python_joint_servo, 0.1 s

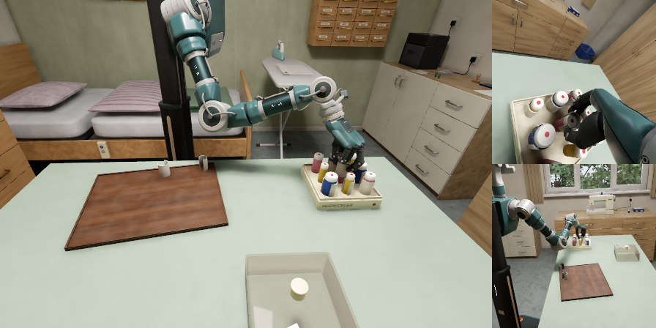R joints 26 23 -6 89 4 -82 34, 614 -323 99, 0 0 -100, 85 -52 0, 28, tips 15 25 124, 24 68 125, 6 68 125, -10 43 56, -22 41 51. Torso joints 763. Base. Camera 473 -997 487, -19 82 -54, 97 24 3
arm.servo_j([0.448, 0.406, -0.099, 1.559, 0.067, -1.436, 0.591])
arm.gripper.move(0.028)
arm.move_thumb(0.015, 0.025, 0.124)
arm.move_index(0.024, 0.068, 0.125)
arm.move_middle(0.006, 0.068, 0.125)
arm.move_ring(-0.010, 0.043, 0.056)
arm.move_little(-0.022, 0.041, 0.051)
torso.move(0.763)
base.move(0.000, 0.000, 0.000)

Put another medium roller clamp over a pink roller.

arm.servo_j([0.429, 0.397, -0.103, 1.530, 0.054, -1.389, 0.601])
arm.gripper.move(0.013)
arm.move_thumb(0.016, 0.032, 0.123)
arm.move_index(0.023, 0.063, 0.124)
arm.move_middle(0.006, 0.067, 0.125)
arm.move_ring(-0.010, 0.042, 0.056)
arm.move_little(-0.022, 0.041, 0.052)
